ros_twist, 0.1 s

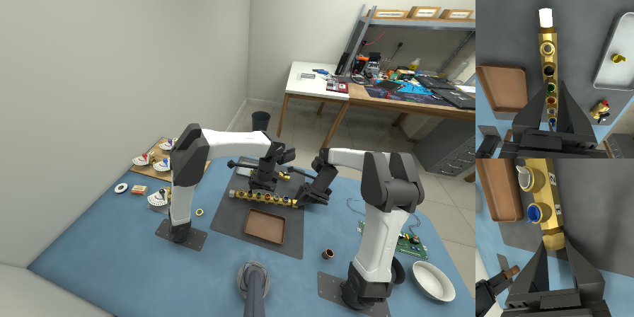R 320 -113 26, -51 25 -82, 86 10 -50, 31. L 300 82 88, 0 0 -100, 99 -11 0, 20. Camera -83 24 645, 66 21 -72, 30 -95 0

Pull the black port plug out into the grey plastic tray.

right_twist: {linear: {x: 0.000, y: 0.000, z: 0.000}, angular: {x: 0.00, y: 0.00, z: 0.00}}
right_gripper: {position: 0.021}
left_twist: {linear: {x: -0.017, y: 0.020, z: -0.071}, angular: {x: 0.05, y: 0.05, z: -0.05}}
left_gripper: {position: 0.020}
